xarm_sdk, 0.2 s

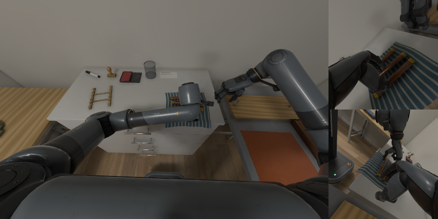R 492 -295 968, 0 0 -100, -1 100 0, 43, tips 17 17 124, 26 77 125, 6 76 124, -13 40 67. L 496 -109 915, 1 0 -100, -99 15 -1, 38, tips 17 -19 123, 26 -74 124, 6 -74 124, -13 -42 62. Base. Head 2 55. Camera 122 2 1395, 57 2 -82, 3 -100 0
right.set_servo_cartesian([492.5, -295.1, 967.6, 179.7, -0.1, -179.6])
right.set_gripper_position(383)
right.move_thumb(17.1, 16.7, 123.8)
right.move_index(26.2, 76.5, 124.9)
right.move_middle(5.6, 76.5, 124.5)
right.move_ring(-13.1, 40.2, 67.1)
left.set_servo_cartesian([495.5, -108.7, 915.5, -179.6, 0.3, -98.6])
left.set_gripper_position(339)
left.move_thumb(17.2, -19.5, 123.2)
left.move_index(26.0, -74.3, 124.0)
left.move_middle(5.6, -74.4, 124.1)
left.move_ring(-13.3, -41.7, 61.5)
base.move(0.0, 0.0, 0.0)
head.move(1.9, 54.9)

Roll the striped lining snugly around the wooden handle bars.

right.set_servo_cartesian([492.6, -294.8, 967.6, 179.8, -0.1, -179.6])
right.set_gripper_position(381)
right.move_thumb(17.0, 17.2, 123.8)
right.move_index(26.2, 76.9, 124.9)
right.move_middle(5.6, 77.1, 124.5)
right.move_ring(-13.1, 39.4, 66.6)
left.set_servo_cartesian([506.9, -99.8, 918.4, -179.7, 0.3, -107.4])
left.set_gripper_position(376)
left.move_thumb(17.2, -18.0, 123.1)
left.move_index(26.6, -76.5, 124.2)
left.move_middle(5.6, -75.3, 124.1)
left.move_ring(-13.3, -40.7, 66.0)
